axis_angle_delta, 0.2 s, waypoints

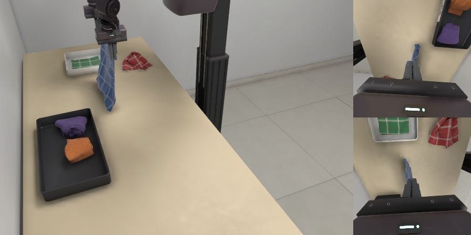R 448 -90 274, 0 5 -100, -100 1 0, 2. L 449 198 275, 0 -14 -99, 100 0 0, 2. Base. Camera 634 1334 803, -30 -74 -60, -93 37 0

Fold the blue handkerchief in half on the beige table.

right position: -2.0 0.0 -1.7; rotation: -0.01 1.00 0.09 0.3; gripper: 0.3
left position: -2.1 0.0 -1.6; rotation: 0.32 0.95 0.04 0.3; gripper: 0.3
base: 0.0 0.0 0.0
